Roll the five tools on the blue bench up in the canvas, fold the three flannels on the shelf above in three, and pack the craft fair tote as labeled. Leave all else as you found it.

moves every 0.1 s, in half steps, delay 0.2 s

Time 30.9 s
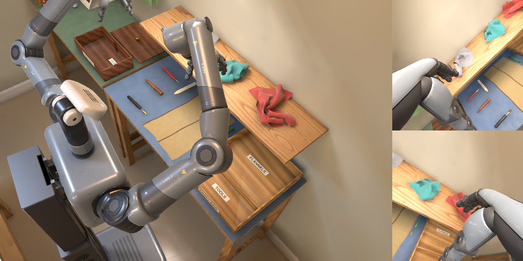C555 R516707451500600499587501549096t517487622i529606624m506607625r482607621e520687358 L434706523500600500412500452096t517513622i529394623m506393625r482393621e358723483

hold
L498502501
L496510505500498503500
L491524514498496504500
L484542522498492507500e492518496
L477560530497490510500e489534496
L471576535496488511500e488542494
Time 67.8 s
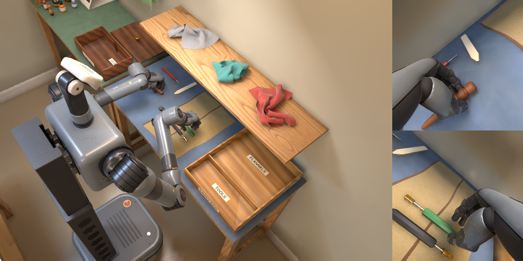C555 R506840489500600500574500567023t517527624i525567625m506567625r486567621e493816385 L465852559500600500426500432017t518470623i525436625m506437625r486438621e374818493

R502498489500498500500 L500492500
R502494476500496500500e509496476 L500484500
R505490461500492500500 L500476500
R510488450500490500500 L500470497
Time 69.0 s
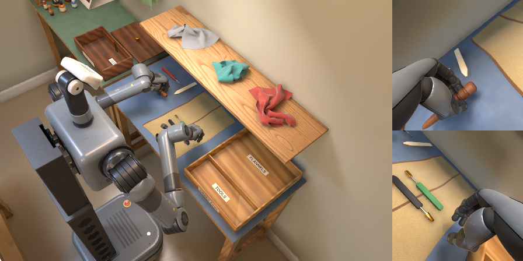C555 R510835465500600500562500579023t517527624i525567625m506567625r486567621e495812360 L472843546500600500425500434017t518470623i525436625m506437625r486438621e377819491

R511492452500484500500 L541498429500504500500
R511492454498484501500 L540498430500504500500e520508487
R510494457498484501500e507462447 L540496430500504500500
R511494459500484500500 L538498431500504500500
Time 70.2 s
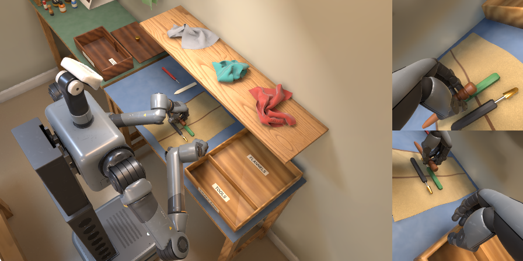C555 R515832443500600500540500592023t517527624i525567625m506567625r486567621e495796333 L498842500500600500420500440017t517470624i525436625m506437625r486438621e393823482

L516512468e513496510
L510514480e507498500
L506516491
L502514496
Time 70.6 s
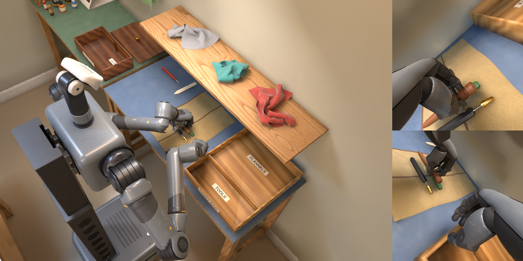C555 R515832443500600500540500592023t517527624i525567625m506567625r486567621e495796333 L503844491500600500419500441017t517470624i525436625m506437625r486438621e398822485

L500512500
L500508500
L500506500
hold
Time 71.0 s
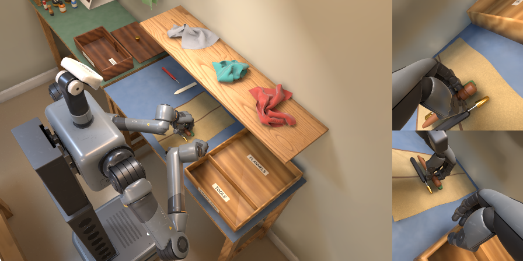C555 R515832444500600500540500592023t517527624i525567625m506567625r486567621e495796333 L504847490500600500419500441017t517470624i525436625m506437625r486438621e397822484

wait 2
Lt500493498i500504499m500503499
Lt500499500i500501500m500501500r500501500
Lt500501500i500499500m500499500r500499500
Lt500501500i500498500m500498500r500498500
Lt500502500i500497500m500497500r500497500
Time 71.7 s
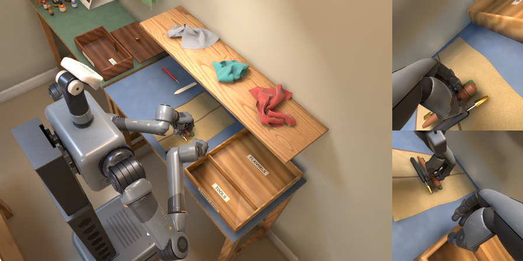C555 R515832444500600500540500592023t517527624i525567625m506567625r486567621e495796333 L504847490500600500419500441018t517471624i525436625m506437625r486438621e397822484

Lt500502500i500497500m500497500r500496500
Lt500505500i500495500m500495500r499493500
Li500497500
Lr500497500
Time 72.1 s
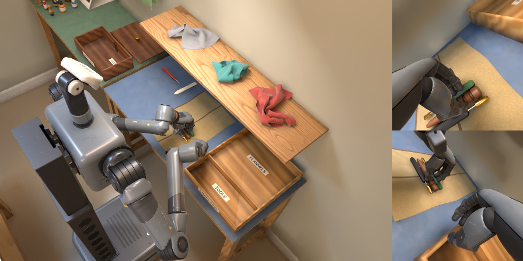C555 R515832444500600500540500592023t517527624i525567625m506567625r486567621e495796333 L504847490500600500419500441024t517474624i525433625m506433625r486434621e397822484

Lt500500499
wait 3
Lm500500499
hold
hold
L498494501t500503500i500497500m500498500r500497500
L498488501
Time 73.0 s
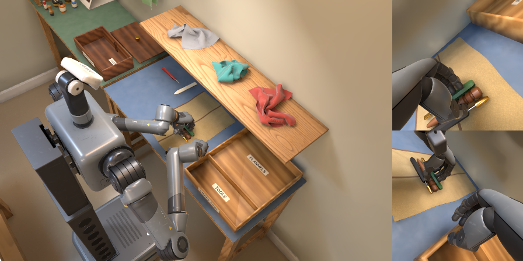C555 R515832444500600500540500592023t517527624i525567625m506567625r486567621e495796333 L504847490500600500419500441029t517476623i526430625m506430624r485430621e397822484

L498482504m500498500
L496478511
L491480532
L487486552
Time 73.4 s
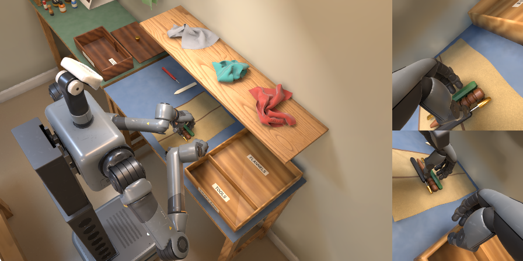C555 R515832443500600500540500592023t517527624i525567625m506567625r486567621e495796333 L503844491500600500419500441034t517479623i526428625m506428624r485427621e398822485

L483494573500498500500
L480498586
L479500591501498502500
L479502591501498502500
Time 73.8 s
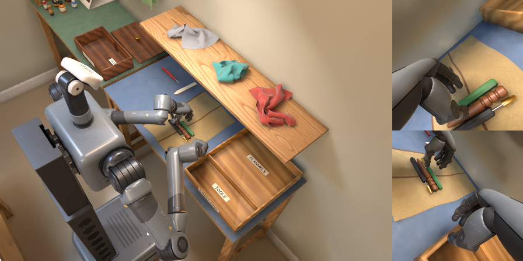C555 R515832443500600500540500592023t517527624i525567625m506567625r486567621e495796333 L501842503500600500420500440035t517479623i526427625m506428624r485427621e395821488

L479502591500496500500
L477502593e481484535
L477502595500498500500
L478502600500498500500
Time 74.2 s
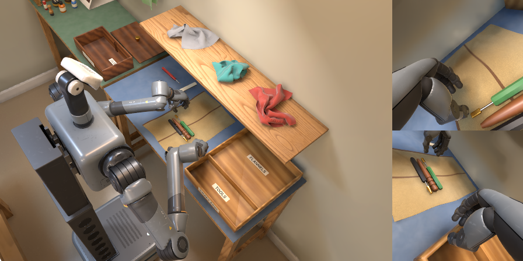C555 R515832443500600500540500592023t517527624i525567625m506567625r486567621e495796333 L495842525500600500421500439035t517479623i526427625m506428624r485427621e390818496

L478502597
L479502594502496499500
L477502593
L479502591501498502500
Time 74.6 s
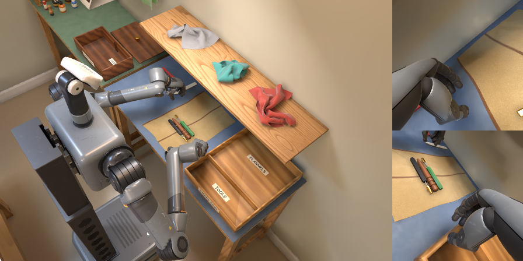C555 R515832444500600500540500592023t517527624i525567625m506567625r486567621e495796333 L491842544500600499422500438035t517479623i526427625m506428624r485427621e389815502

L477500593501498502500
L479502591
L479502591500498500500
L479502589500496500500
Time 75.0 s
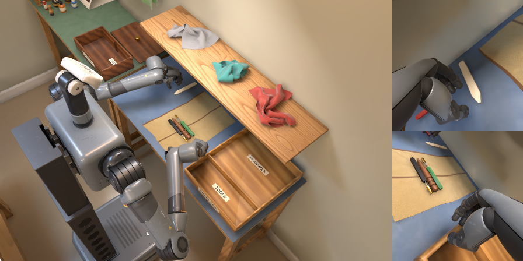C555 R515832444500600500540500592023t517527624i525567625m506567625r486567621e495796333 L486843563500600500423500436035t517479623i526427625m506428624r485427621e388811508

L482504582
L486504571
L490506550
L495506529
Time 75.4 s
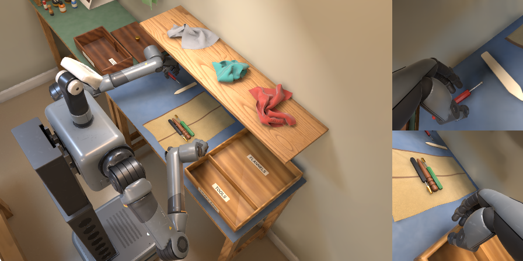C555 R515832444500600500540500592023t517527624i525567625m506567625r486567621e495796333 L482843584500600499424499435035t517479623i526427625m506428624r485427621e392804515

L498504514
hold
hold
hold
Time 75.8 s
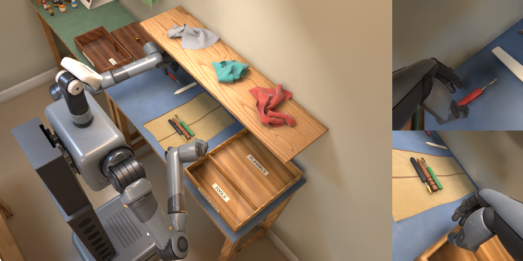C555 R515832444500600500540500592023t517527624i525567625m506567625r486567621e495796333 L481844588500600500424500435035t517479623i526427625m506428624r485427621e393803517

hold
L501506502500498500500
L503512500
L504518502500498500500
L502520503
L501518502
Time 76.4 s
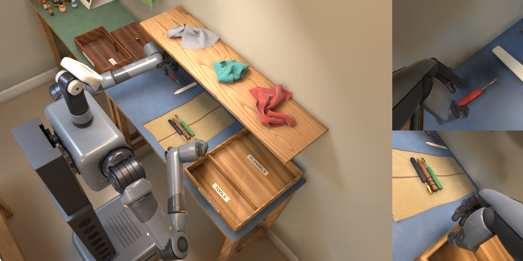C555 R515832444500600500540500592023t517527624i525567625m506567625r486567621e495796333 L482846588500600500424500435035t517479623i526427625m506428624r485427621e394803516

L500516500500498500500
L500514500
L502512499
L500508500
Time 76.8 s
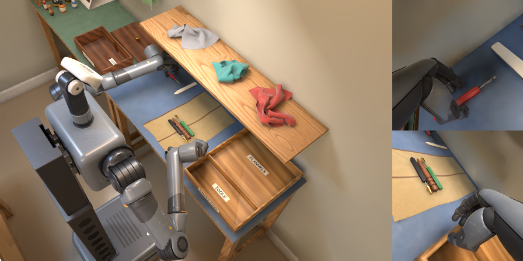C555 R515832444500600500540500592023t517527624i525567625m506567625r486567621e495796333 L482850588500600500425500434035t517479623i526427625m506428624r485427621e395804516

hold
hold
hold
Lt500495500i499506500m500504500r500505500
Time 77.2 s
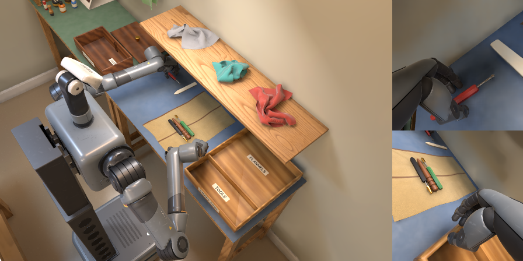C555 R515832444500600500540500592023t517527624i525567625m506567625r486567621e495796333 L482852588500600500425500433035t517479623i526427625m506428624r485427621e395804515

hold
Li499506500m500504500r500505500
Lt500496500i499506499m500504500r500506500
Li499506499m500504500r500505500
Lt500497500i500505500m500504500r501506500
